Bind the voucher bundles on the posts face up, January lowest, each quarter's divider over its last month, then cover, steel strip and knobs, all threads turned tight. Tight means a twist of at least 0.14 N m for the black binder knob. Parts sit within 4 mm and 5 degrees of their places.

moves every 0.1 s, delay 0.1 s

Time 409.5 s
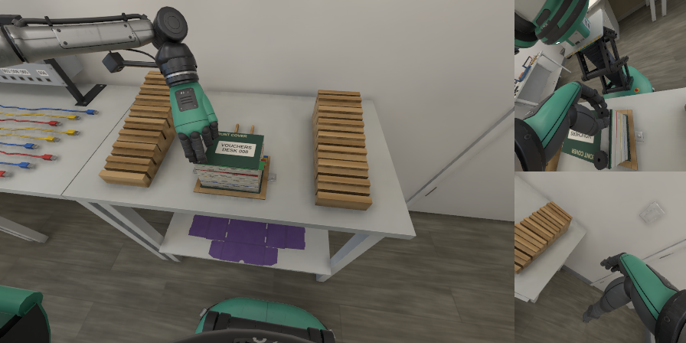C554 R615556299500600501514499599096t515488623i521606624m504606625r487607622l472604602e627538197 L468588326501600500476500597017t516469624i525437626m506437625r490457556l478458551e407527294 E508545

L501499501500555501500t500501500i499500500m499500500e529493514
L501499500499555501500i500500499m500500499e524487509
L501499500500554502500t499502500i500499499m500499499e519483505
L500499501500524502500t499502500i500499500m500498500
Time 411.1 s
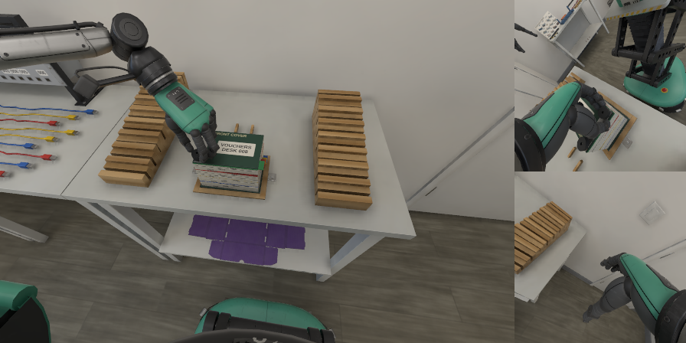C554 R615556299500600501514499599096t515488623i521606624m504606625r487607622l472604602e627538196 L467588326500600500411500546029t516475625i523432625m506432626r490459565l478461559e392526281 E508545

L500500498501447500500
L501500499501450500500
L501499499501453500500
L501499498501456500500
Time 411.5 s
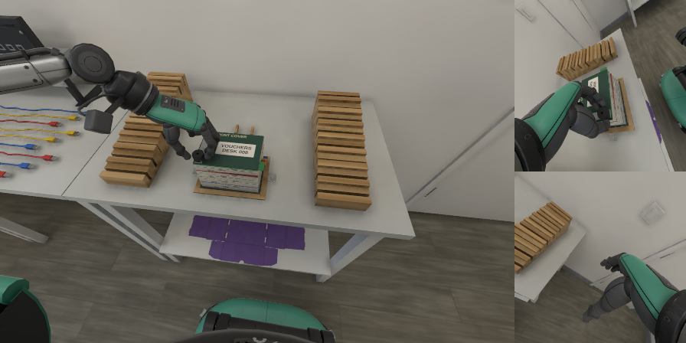C554 R615556299500600501514499599096t515488623i521606624m504606625r487607622l472604602e627538197 L467589326499600500404499472029t516475625i523432625m506432626r490460566l479461560e382529267 E508545

L501499498501457500500
L500500499500456500500
L500500500500453500500e506502512
Re501502501 L501499501501449501500
